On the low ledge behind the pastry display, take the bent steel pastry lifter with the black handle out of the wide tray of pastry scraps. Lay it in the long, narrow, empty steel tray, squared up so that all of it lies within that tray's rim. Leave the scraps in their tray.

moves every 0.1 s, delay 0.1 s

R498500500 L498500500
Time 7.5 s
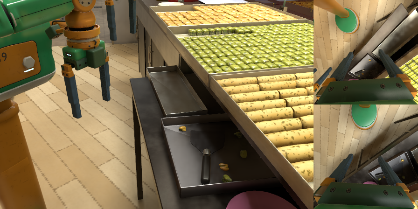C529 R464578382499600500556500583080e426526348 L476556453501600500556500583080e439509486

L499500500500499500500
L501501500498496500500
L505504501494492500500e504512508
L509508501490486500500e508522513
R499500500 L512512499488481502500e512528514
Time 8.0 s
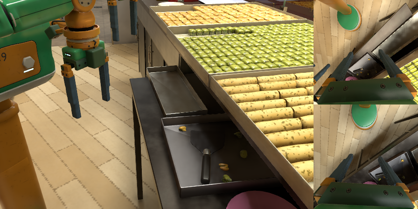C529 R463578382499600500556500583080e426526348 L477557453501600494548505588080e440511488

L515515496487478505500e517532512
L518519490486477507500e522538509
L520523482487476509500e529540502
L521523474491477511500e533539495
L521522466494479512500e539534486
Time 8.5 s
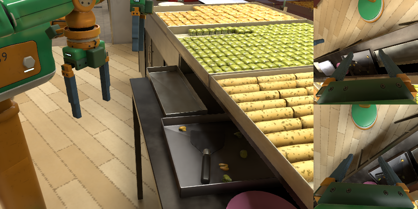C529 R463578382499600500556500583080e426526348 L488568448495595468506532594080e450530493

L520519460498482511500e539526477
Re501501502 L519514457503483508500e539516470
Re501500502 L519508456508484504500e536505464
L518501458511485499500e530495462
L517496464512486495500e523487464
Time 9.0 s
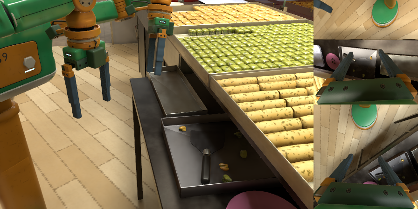C529 R464578382499600500556501583080e426526348 L498576429489594468473529592080e471542479

L515492471511487492500e516483468
L515488477510487490500e511481471
L513487484508488490500e507484476
L510489489506491491500e503486483
L505493493503495494500
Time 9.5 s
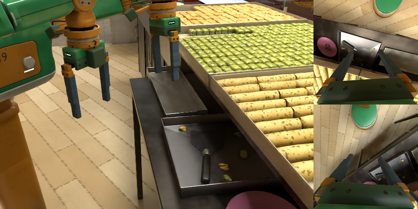C529 R463578382499600500556501583080e426526348 L508571414508599489452514586080e480533462

L502496497501498497500
hold
hold
hold
hold
hold
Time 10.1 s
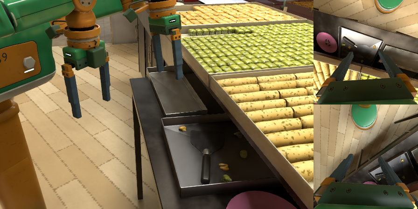C529 R463578382499600500556501583080e426526348 L509570412513599491449514585080e480530459

L497499499
L496499499
hold
hold
hold
R499503500 L499503500
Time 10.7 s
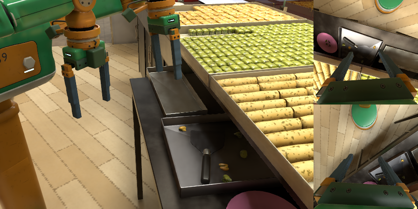C529 R463578382499600500556501583080e426526348 L509570412513599491449514585080e480530459

R499510500e501510500 L499510500e500510500
R498518500e500518500 L498518500e500517501
R498523499e500523500 L498523500e500522501
R499523499e500523500 L498523500e500523500
R498523500e501523500 L498523500e500523500
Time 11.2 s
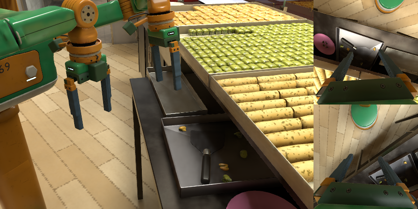C529 R463587382499600500556501583080e426532348 L509578412513599491449514585080e480537460

R498519500e500521501 L499519500e500521499
R498518500e500520501 L499518500e500520499
R499515500e500518502 L498515500e500518498
R499508500e500511502 L498508500e500512498
hold
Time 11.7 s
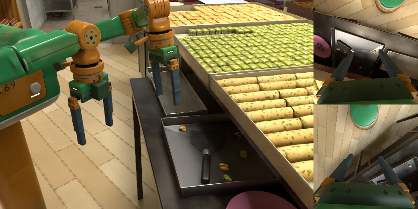C529 R464597382499600500556500583080e426543348 L509588412512599491449514585080e480548459

hold
hold
hold
L504506494499494499495
L511513486497487499483
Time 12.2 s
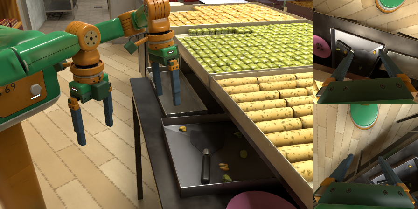C529 R464597382499600500556500583080e426544348 L509589412513599491449514585080e480549459

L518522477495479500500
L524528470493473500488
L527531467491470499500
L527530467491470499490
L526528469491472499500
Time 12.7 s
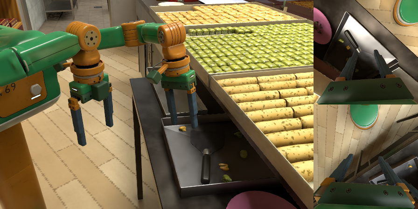C529 R464597382499600500556501583080e426544348 L521602398517598488417521552042e483553449

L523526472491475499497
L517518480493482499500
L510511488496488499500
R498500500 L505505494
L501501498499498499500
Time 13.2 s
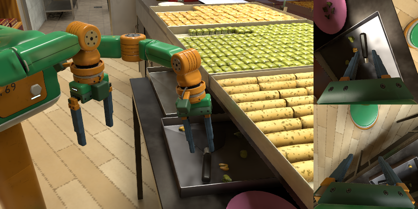C529 R464597382499600500556501583080e426544348 L531613388521596485405524518038e483559434

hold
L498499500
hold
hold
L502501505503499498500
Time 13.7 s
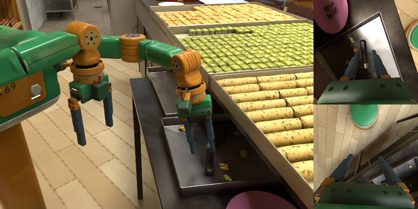C529 R464597382499600500556501583080e426544348 L531613387522596484405525517038e483559434

L506503510506499496500
L508507513508498495500
L508511513509498495500
L507514508506499497500
L504515502
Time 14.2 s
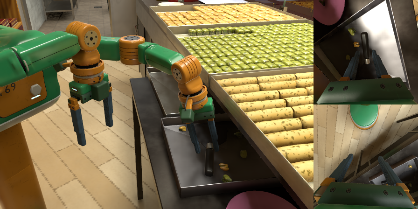C529 R464597382499600500556501583080e426544348 L536617393529596497406529518038e483560432

L501514500
L501511500500500499500
L500508501
L499504500500500499462
L498502500
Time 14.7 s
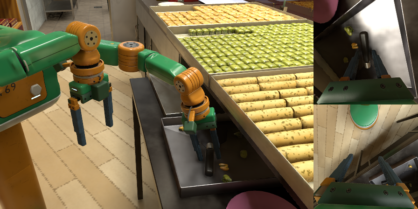C529 R464597382499600500556501583080e426544348 L538623393529596497406529518038e482564429

L498502500
hold
hold
hold
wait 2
L497497500
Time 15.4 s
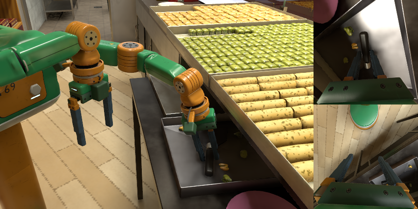C529 R463597382499600500556501583080e426544348 L538623393530595497406530518027e482564428

L495491500
L493482499
Re500500500 L490473499e501484505
L488468499
L488467499
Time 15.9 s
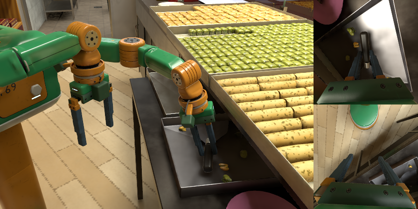C529 R464597382499600500556501583080e426544348 L536616392530595497406530518024e482560431

L490473499
L493482499
L496491500
hold
L498499500
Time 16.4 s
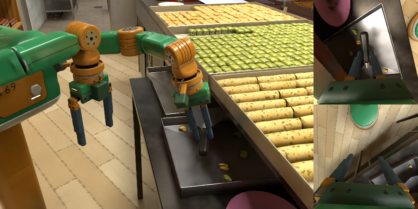C529 R464597382499600500556501583080e426544348 L532605392530595497406530518023e482554433

hold
L498499501
L497499507500499500500
L495499516500497500500
L494499528500496501500
L493499537500494501500
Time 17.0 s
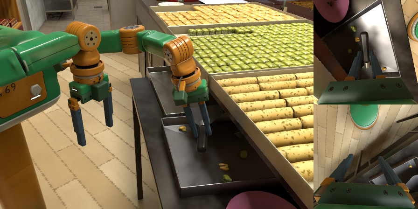C529 R464597382499600500556500583080e426544348 L531605396530595498406530516023e483554437

L492500543501493501500
L491500544501493501500
L491499545501493501500e494498535
L492499546501493501500
L492499547501492501500
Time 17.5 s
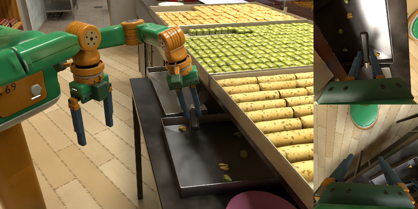C529 R464597382499600500556500583080e426544348 L527605419529596501404529504023e482555458

L492499547501492501500
L492500548501492501500
L492501549501493501500
L492502548501494500500
L492503547502494500500
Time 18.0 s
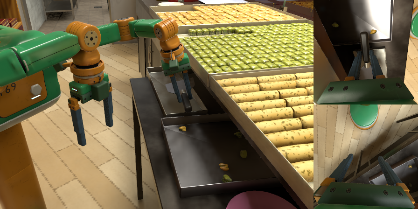C529 R464597382499600500556500583080e426544348 L523605445527596504404528491023e473557476

L492505546502494500500
L493506544501495500500
L494507541501496500500
L494507537501497500500
L495505527
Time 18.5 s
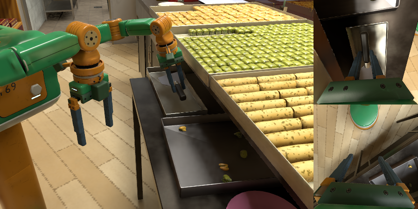C529 R464597382499600500556500583080e426544348 L520609468527596507406528482023e461561488

L496502517501498500500
L498500507
hold
hold
hold
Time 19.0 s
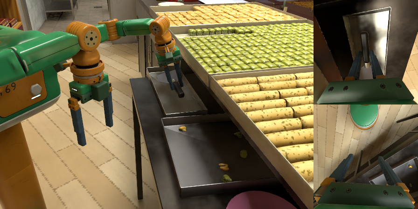C529 R464597382499600500556501583080e426544348 L519610475527596508406528481023e458562491

L498505501
L499511501500500501500
L499514501
L499516500500501501507
L499515501500501501500
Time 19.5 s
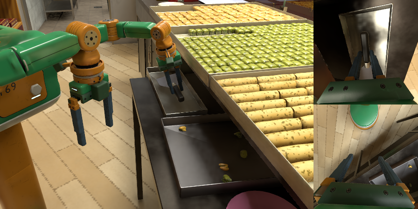C529 R464597382499600500556501583080e426544348 L519615475526596508406527481023e458562491

L499514501500500501500
L499511500
L500509500
L500506500
L499505500
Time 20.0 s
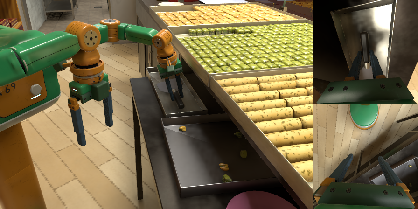C529 R463597382499600500556500583080e426544348 L520622475525597508405526481024e458562491

hold
hold
hold
L499502500500500500510
L499502500500500500509
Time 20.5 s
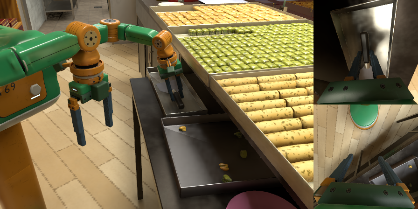C529 R463597382499600500556501583080e426544348 L520622476525597508405526481025e458562490

hold
L498499499
L497496499500500500500
L497492500
L496485499500500500518
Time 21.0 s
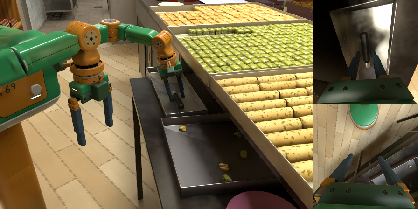C529 R463597382499600500556501583080e426544348 L519622475524597508405525481034e458562491

L493477498
L487472497
L480473496
L475475496e489505504
L472476495
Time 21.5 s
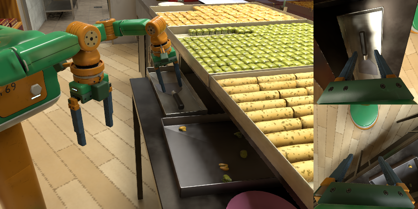C529 R464597382499600500556501583080e426544348 L513610474525597508405526481052e455562492

L475479495
L481486496
L489492498
hold
hold
